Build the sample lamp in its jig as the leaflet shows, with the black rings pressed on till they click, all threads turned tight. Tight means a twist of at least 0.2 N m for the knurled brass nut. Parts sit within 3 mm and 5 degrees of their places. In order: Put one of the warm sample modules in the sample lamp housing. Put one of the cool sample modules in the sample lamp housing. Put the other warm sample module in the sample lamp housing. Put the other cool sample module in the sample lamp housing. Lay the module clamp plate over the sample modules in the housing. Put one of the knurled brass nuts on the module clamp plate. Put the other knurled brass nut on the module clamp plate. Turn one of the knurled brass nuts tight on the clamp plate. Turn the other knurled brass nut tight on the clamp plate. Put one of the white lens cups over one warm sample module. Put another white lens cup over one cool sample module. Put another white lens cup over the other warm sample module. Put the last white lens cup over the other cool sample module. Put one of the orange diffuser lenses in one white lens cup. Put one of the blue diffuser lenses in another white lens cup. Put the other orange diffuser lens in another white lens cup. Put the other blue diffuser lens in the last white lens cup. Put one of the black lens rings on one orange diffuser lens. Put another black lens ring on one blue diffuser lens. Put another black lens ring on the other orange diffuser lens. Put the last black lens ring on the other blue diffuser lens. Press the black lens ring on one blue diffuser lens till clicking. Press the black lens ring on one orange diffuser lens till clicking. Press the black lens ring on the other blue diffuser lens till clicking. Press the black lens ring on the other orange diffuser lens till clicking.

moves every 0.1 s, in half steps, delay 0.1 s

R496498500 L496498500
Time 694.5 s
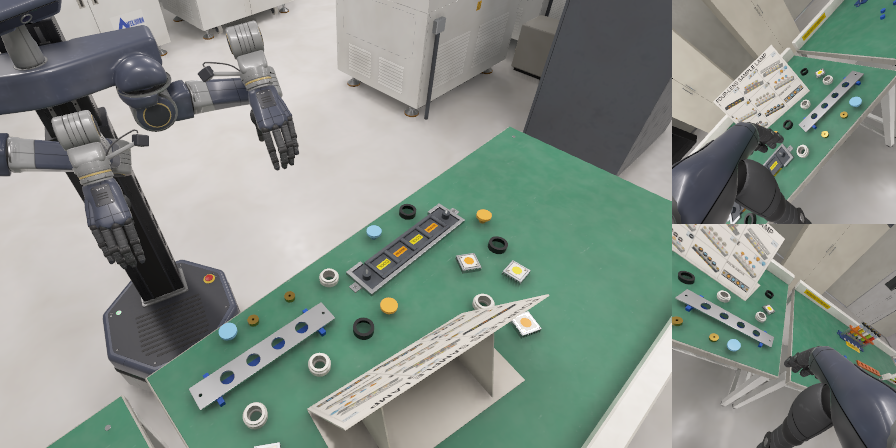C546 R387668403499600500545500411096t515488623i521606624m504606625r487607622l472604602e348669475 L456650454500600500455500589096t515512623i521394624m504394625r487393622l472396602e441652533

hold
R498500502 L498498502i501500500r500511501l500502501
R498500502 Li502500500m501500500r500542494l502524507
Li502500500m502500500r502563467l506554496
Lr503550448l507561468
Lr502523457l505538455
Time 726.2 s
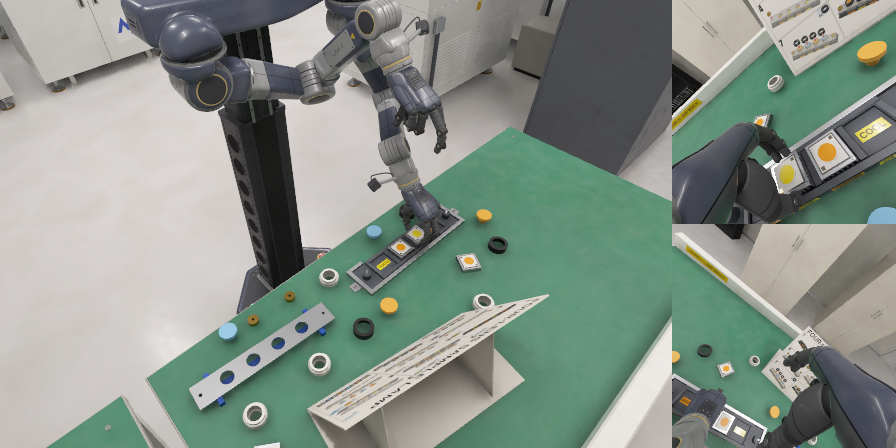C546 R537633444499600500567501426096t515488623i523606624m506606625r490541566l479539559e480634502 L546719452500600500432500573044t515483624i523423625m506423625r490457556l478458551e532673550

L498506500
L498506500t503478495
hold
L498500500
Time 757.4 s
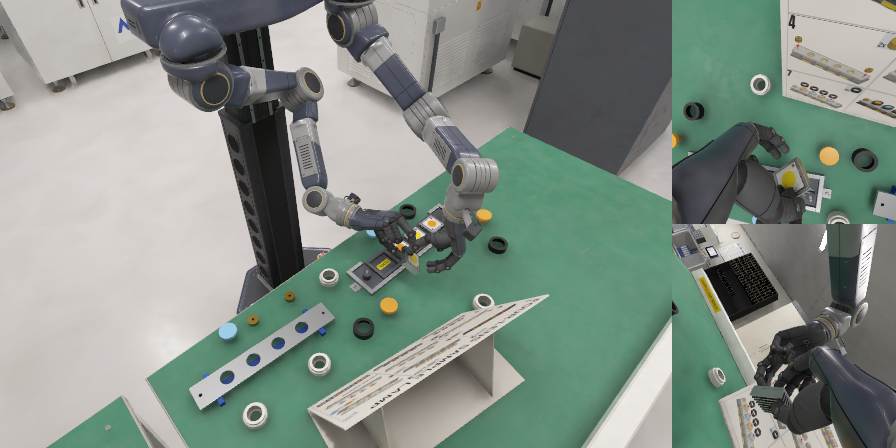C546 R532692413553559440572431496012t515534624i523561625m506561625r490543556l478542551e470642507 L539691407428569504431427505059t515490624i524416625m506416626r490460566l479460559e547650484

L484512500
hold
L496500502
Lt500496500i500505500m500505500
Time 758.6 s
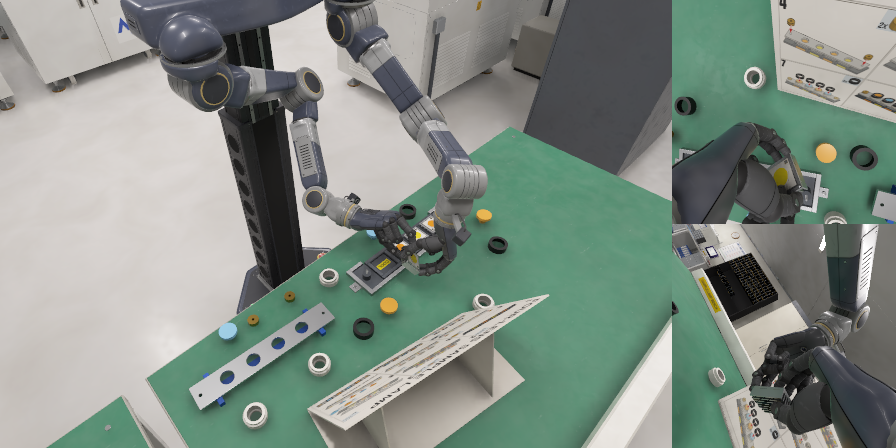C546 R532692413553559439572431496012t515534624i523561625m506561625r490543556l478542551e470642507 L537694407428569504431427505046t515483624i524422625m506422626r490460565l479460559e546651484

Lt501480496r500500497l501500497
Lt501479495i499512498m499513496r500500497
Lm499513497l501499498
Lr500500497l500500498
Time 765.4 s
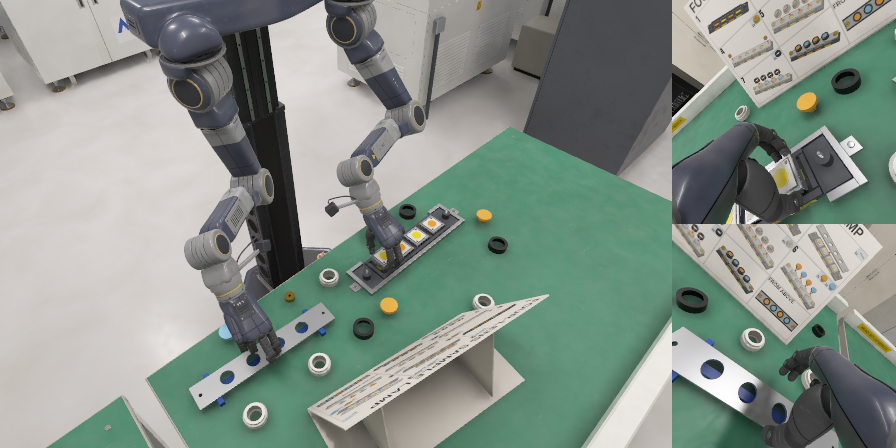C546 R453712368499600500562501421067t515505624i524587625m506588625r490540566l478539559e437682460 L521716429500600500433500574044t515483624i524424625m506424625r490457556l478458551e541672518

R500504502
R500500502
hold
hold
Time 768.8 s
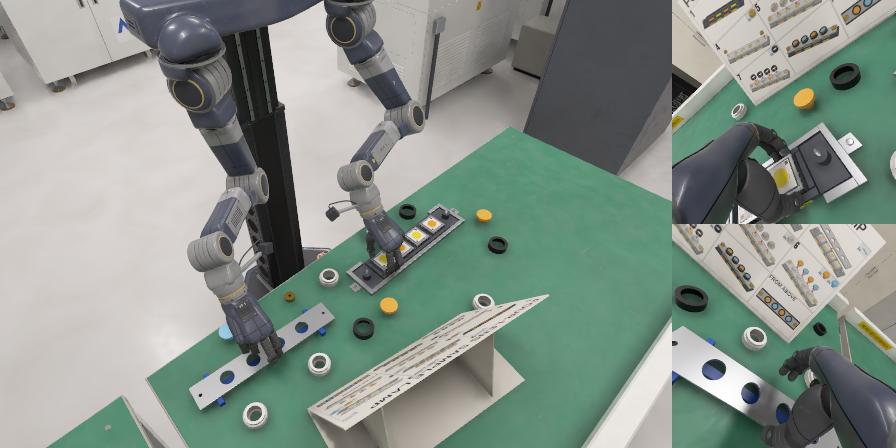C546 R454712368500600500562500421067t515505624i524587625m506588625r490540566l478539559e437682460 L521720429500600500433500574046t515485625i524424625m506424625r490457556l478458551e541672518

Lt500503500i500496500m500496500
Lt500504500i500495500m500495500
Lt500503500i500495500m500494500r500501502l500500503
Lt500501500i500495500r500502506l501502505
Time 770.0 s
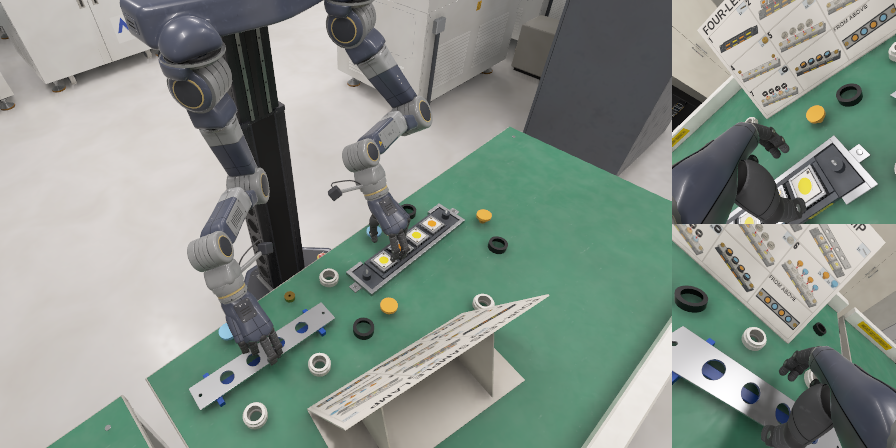C546 R454712368500600500562500421067t515505624i524587625m506588625r490540566l478539559e437682460 L525701429500600499440500580061t515491625i524416625m506415625r490460566l478461559e549666517

L554420503500520500500
L566432500500520500500
L578446500500518500500
L588464502500518500500
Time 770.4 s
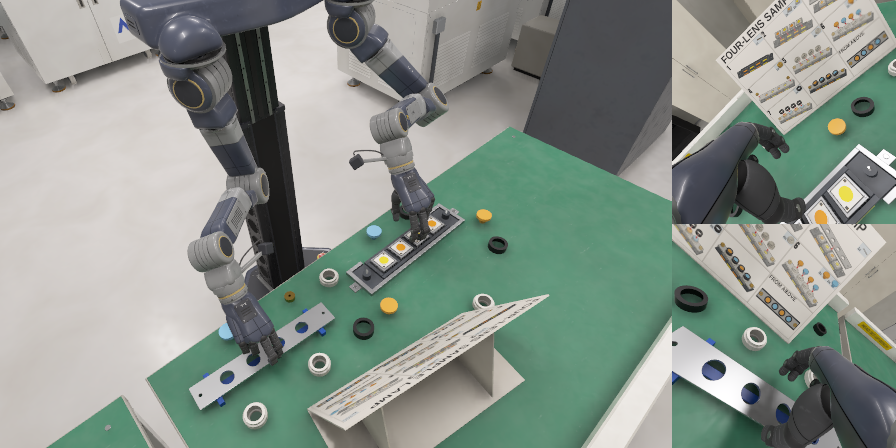C546 R454712368500600500562500421067t515506624i524587625m506588625r490540566l478539559e437682460 L538685429500600500453500588060t515491625i524416625m506415625r490460566l478461559e558658521

L590482502500518500500
L584494502500518500500e523476533
L574504502498516500500e517480528
L556512502498512500500
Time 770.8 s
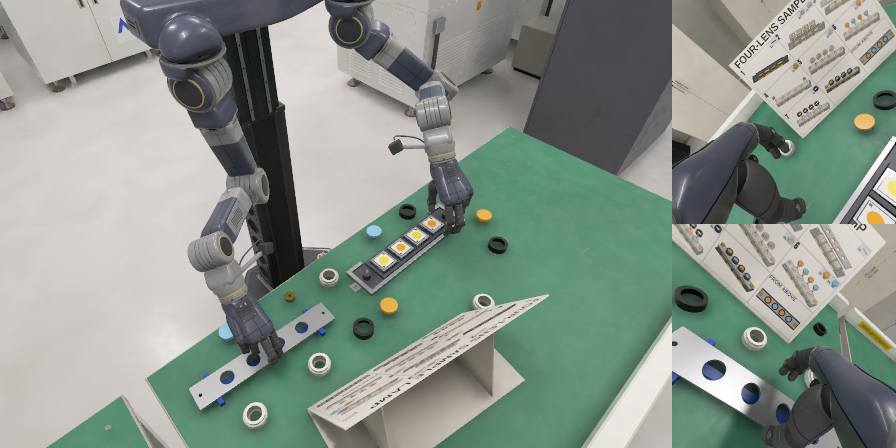C546 R454712368500600500562500421067t515506624i524587625m506588625r490540566l478539559e437682460 L558681429500600500466500594060t515491625i524416625m506415625r490460566l478461559e563653528

L536516501500508500500
L516510502
L504502502
hold
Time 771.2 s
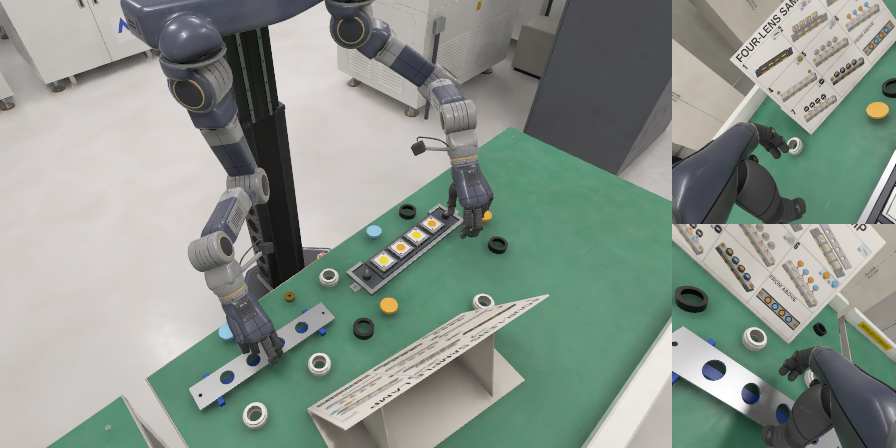C546 R454712368500600500562500421067t515506624i524587625m506588625r490540566l478539559e437682460 L565684429499600500471500596060t515491625i524416625m506415625r490460566l478461559e563653529

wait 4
L496500500
hold
hold
R498502502
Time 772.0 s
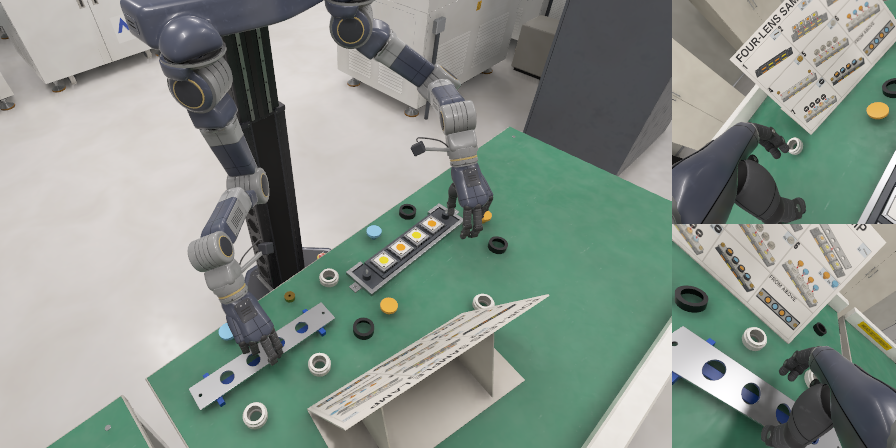C546 R454712368500600500562500421067t515506624i524587625m506588625r490540566l478539559e437682460 L564684428500600500471500596060t515491625i524416625m506415625r490460566l478461559e563653529

R498512502
R498524502498502500500
R498530502
R496532502t500503500i500497500m500497500
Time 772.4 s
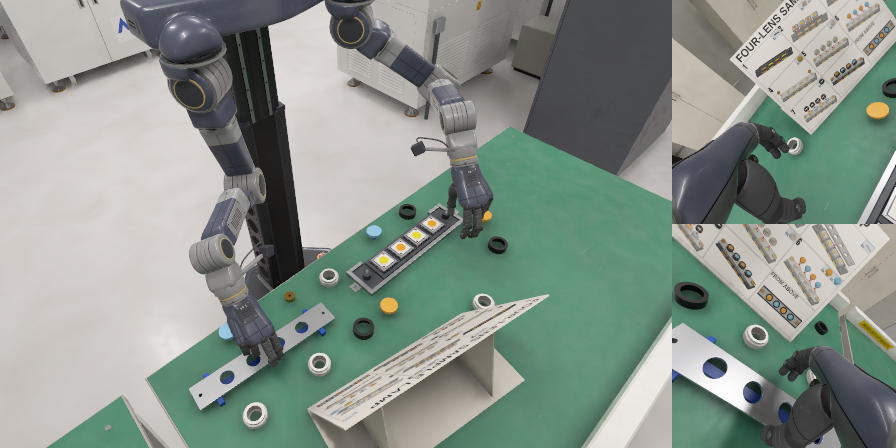C546 R454716368499600500561500421067t515506624i524587625m506588625r490540566l478539559e431682462 L564684428500600500471500596060t515491625i524416625m506415625r490460566l478461559e563653529

R498526502t500507500r500500499
R498520502t500503500i500498500r500501500
R500512502t500509500i499495500m500495499r500500499l501500499
Rt500499500i499500500m501500500r500500501l501500500
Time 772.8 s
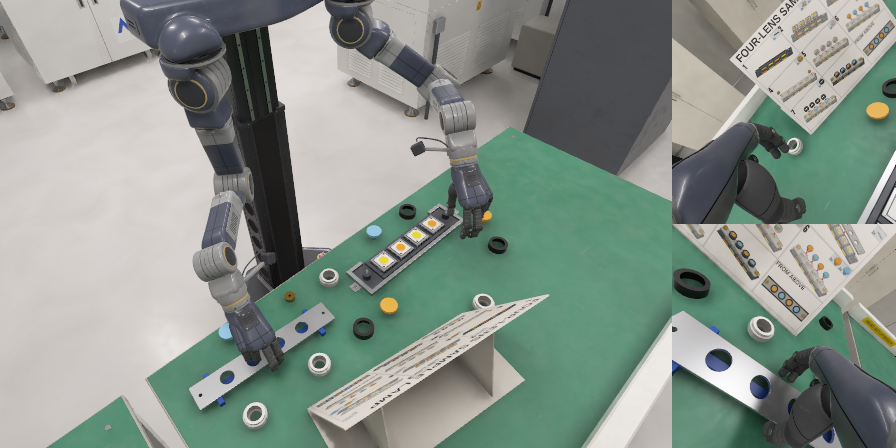C546 R453721368499600500561500421060t515510625i524585625m506585625r490540566l478539559e426683462 L564684428500600500471500596060t515491625i524416625m506415625r490460566l478461559e563653529

Ri500501500m500501500
Rt500498500i500496500m500496500
Ri500495500m500495500
Ri500495500m500495500
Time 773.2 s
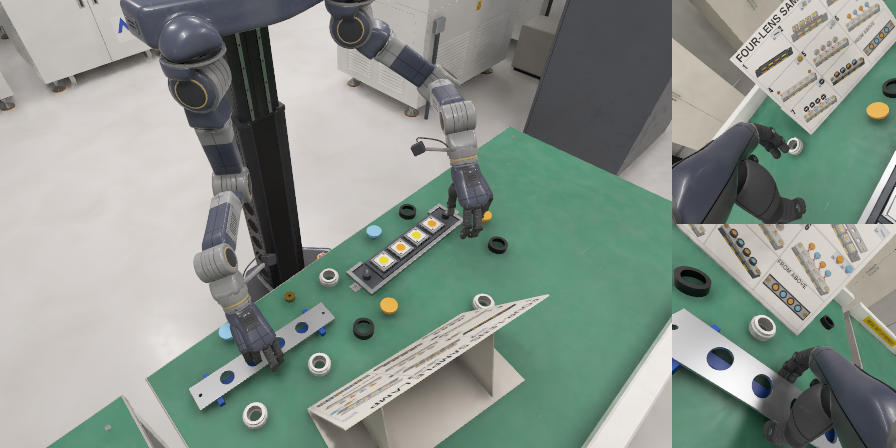C546 R454722368500600500561500421056t515510625i523580626m506581625r490540566l479539559e426683462 L564684428500600500471500596060t515491625i524416625m506415625r490460566l478461559e563653529

Rt500505500i500499500m500499500r500500499
Rt501516498i500494499m500494498r500500497l500500498
R498498502t502527495i499488498m500489497
Rt502528495i499486498m500487497r500500497l501500497
Rt502529494i499484498m499484497r500500497
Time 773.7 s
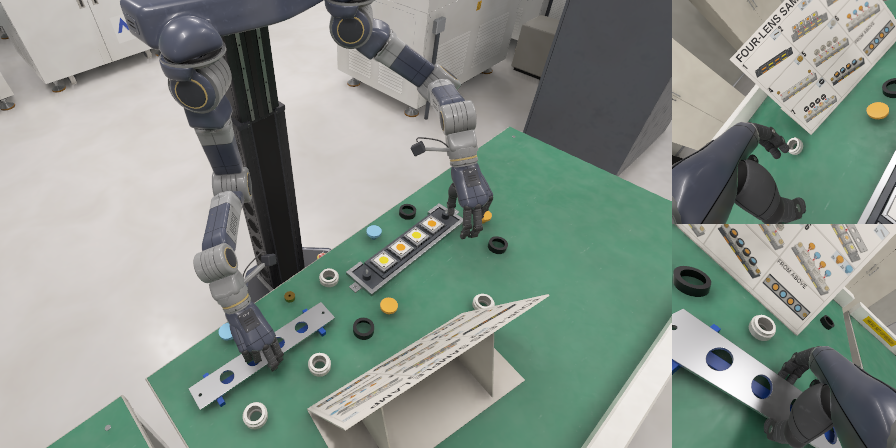C546 R453722368500600500561500421051t515514624i524579625m507579625r490540563l479539557e426683462 L564684428500600500471500596060t515491625i524416625m506415625r490460566l478461559e563653529

Ri499483497m499484496r500500497l501501497
R498498502r500500497
Rt502530493r500500497l500500498
R498494502i498485497m500486496r500500497l500500498
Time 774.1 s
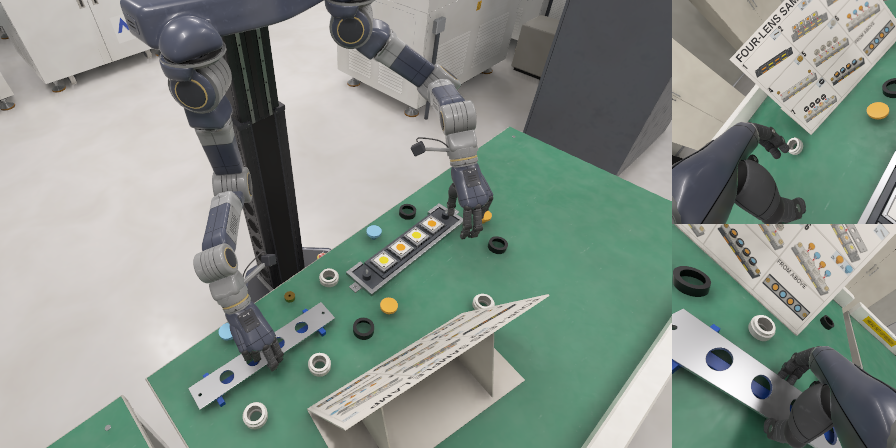C546 R453722368500600500561500421050t515513624i524578625m506578625r491540560l479540554e426683462 L564684428500600500471500596060t515491625i524416625m506415625r490460566l478461559e563653529

R498476502
R502458506
R521452521r499501499l500501499
R543454541500498500500
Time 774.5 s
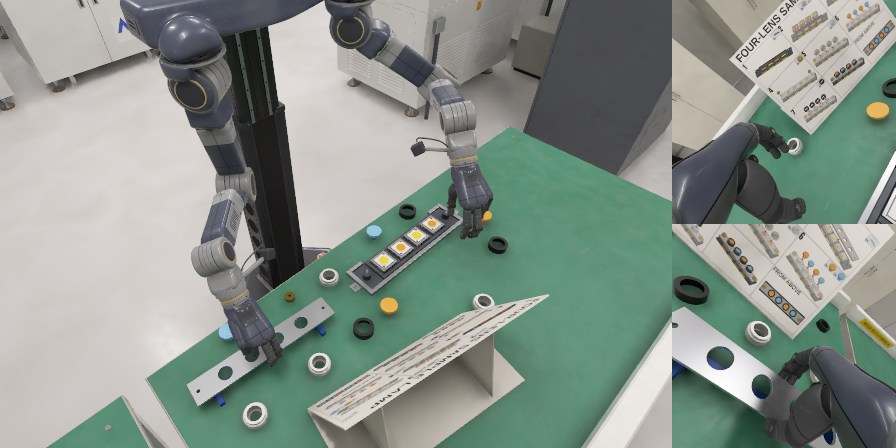C546 R455714369500600499561500421050t515513624i523578625m506578625r490540558l479540552e426683462 L564684428500600500471500596060t515491625i524416625m506415625r490460566l478461559e563653529

R562468558
R572484570500498500500r500501499l500501499
R578494574
R580496574502498498500e470492487
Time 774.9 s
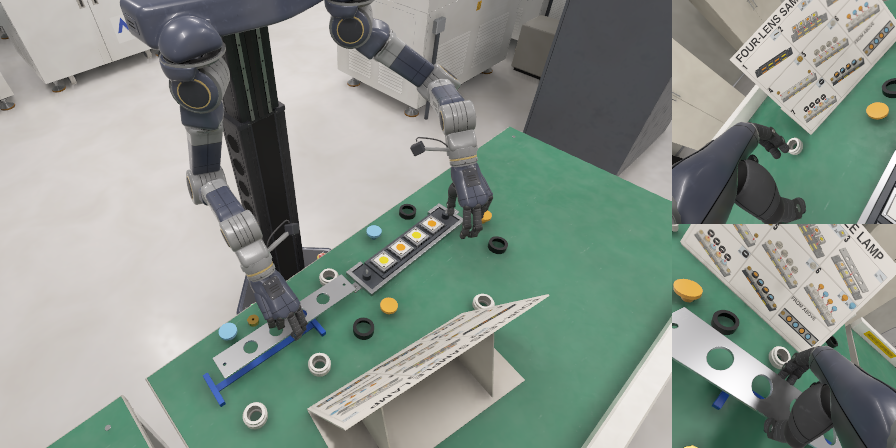C546 R471710383499600499562500422050t515513624i523578625m506578625r490541557l478541551e408680462 L564684428500600500471500596060t515491625i524416625m506415625r490460566l478461559e563653529

R580498574t501530493r500502499
R580498574502498498500
R578498572500498498500 L498498502
R578498572500498500500
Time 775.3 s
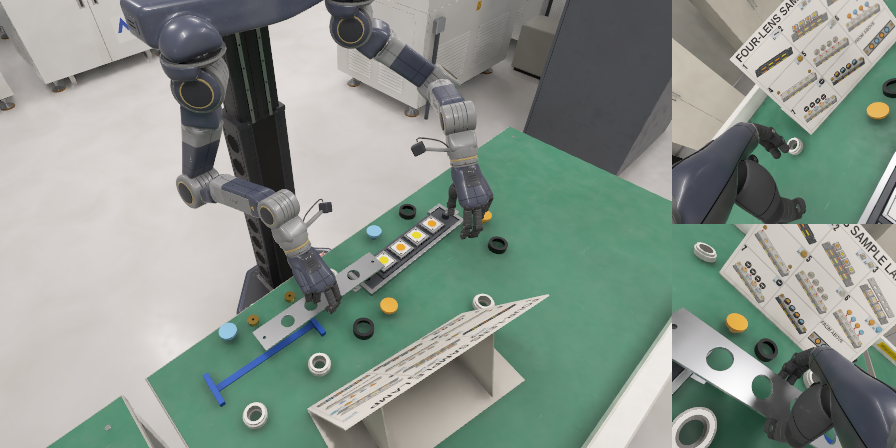C546 R489710399500600500564500423050t515513624i523578625m506578625r490543556l478542551e407680459 L564684428500600500471500596060t515491625i524416625m506415625r490460566l478461559e563653529

R578498574500498500500
R580498574500498500500
R580498572
R578496572502496500500
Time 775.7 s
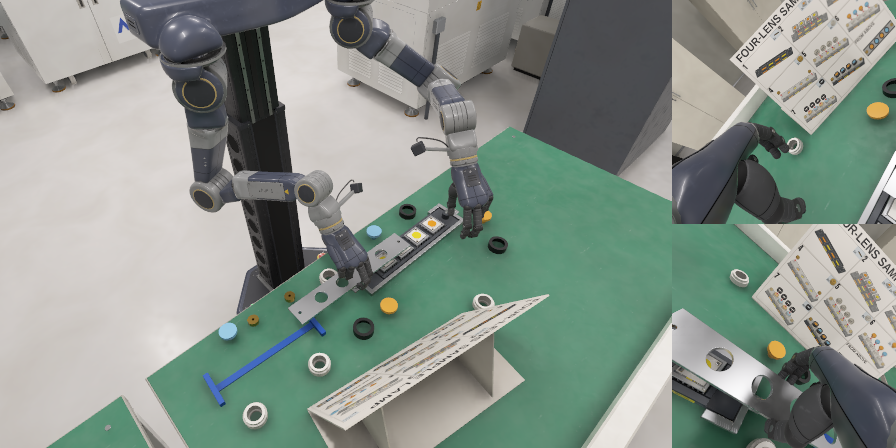C546 R507711415499600499564500423050t515513624i523578625m506578625r490543556l478542551e418682459 L564684428500600500471500596060t515491625i524416625m506415625r490460566l478461559e563653529

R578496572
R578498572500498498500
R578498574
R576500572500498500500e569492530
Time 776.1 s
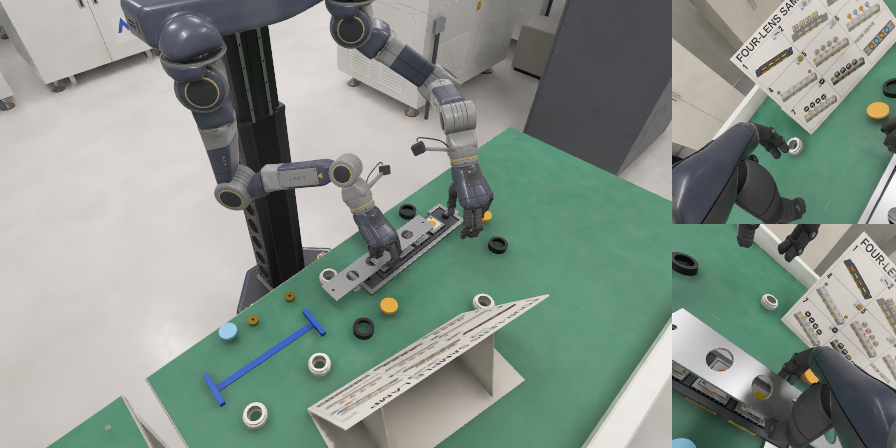C546 R525711431500600500566500425050t514513624i523578625m506578625r490543556l478542551e432682462 L565684429500600500471500596060t515491625i524416625m506415625r490460566l478461559e563653529

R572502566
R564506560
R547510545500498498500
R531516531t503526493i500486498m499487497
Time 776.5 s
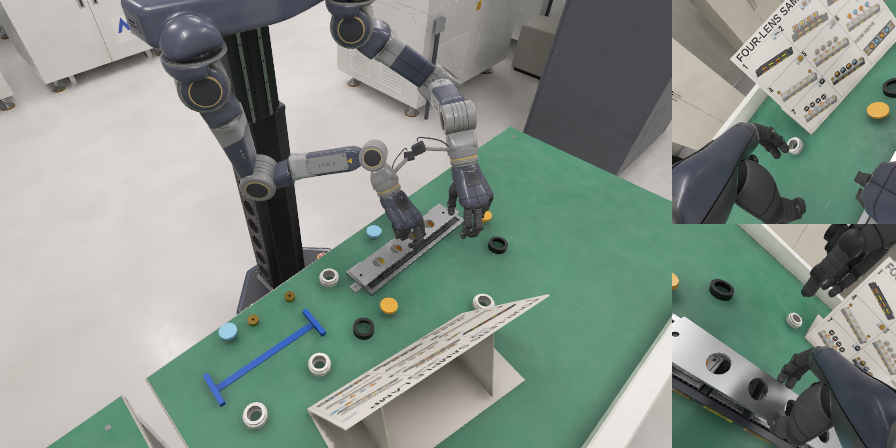C546 R539712444500600500567500426013t516538619i522565623m506566622r490543556l478542551e445680467 L565684429500600500471500596060t515491625i524416625m506415625r490460566l478461559e563653529

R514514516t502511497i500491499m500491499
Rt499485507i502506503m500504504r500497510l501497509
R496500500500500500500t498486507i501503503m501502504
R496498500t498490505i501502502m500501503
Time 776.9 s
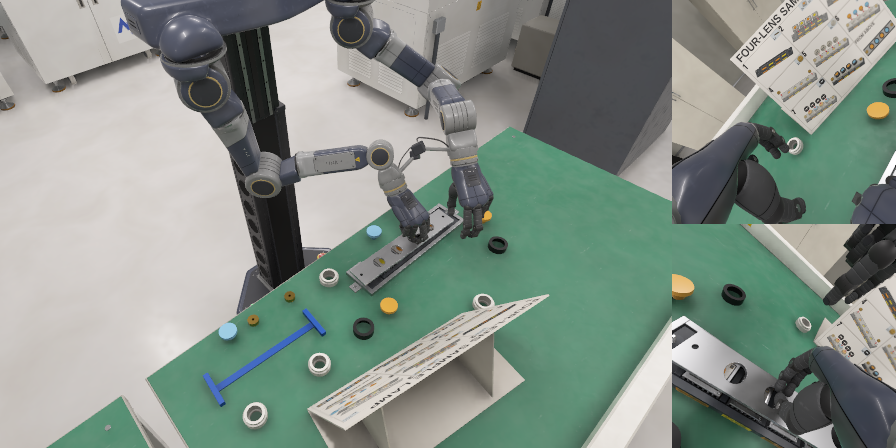C546 R542714446500600500567500426016t516534623i523565625m506565624r490540564l479539558e446679468 L565684429500600500471500596060t515491625i524416625m506415625r490460566l478461559e563653529

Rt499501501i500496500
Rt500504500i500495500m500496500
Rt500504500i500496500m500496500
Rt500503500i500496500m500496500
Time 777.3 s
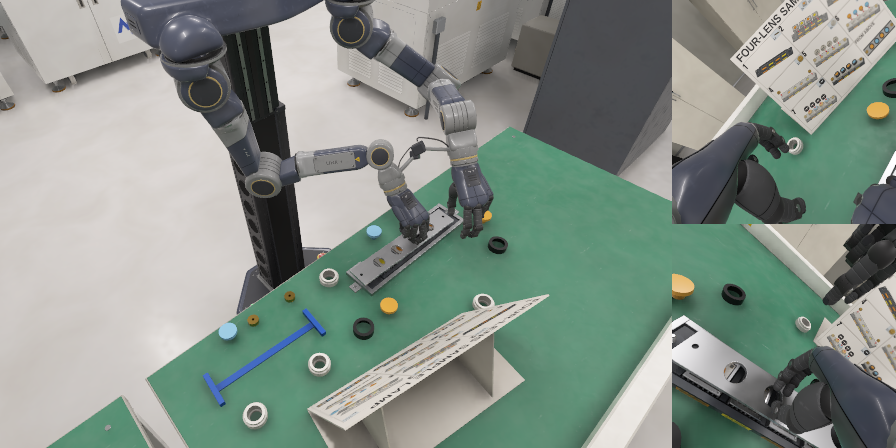C546 R542714446500600500567500426009t515536624i524560625m506560625r490540566l479539560e446679468 L565684429500600500471500596060t515491625i524416625m506415625r490460566l478461559e563653529

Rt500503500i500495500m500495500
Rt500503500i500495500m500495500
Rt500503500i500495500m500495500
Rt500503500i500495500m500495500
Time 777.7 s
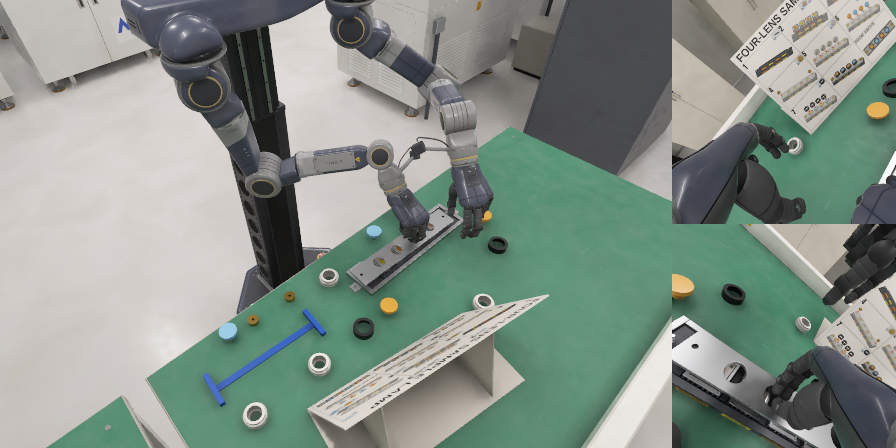C546 R542714446500600500567500426000t515539624i524554625m506554625r490540566l479539560e446679468 L565684429500600500471500596060t515491625i524416625m506415625r490460566l478461559e563653529

R496496498500500502500t500491500i500510500m500509500
R492490492502500506500t500481500i500518500m500519500
R486488482502502508500t500474500i500529500m500525500
R479492475502502508500t500474500i500523500m500526500
